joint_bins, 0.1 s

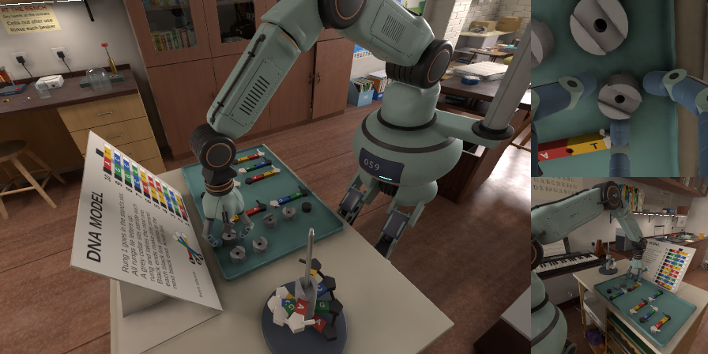R joints 10 48 79 3 43 45, 558 -108 27, 1 0 -100, 54 -84 0, 45, tips 0 -30 146, 27 15 147, -26 16 147. Torso joints 215. Base. Camera 754 290 520, -51 -62 -60, -75 66 -5

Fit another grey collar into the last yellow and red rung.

128 128 128 128 128 128 70 128 132 128 125 126 128 132 126 128 128 128 128 128
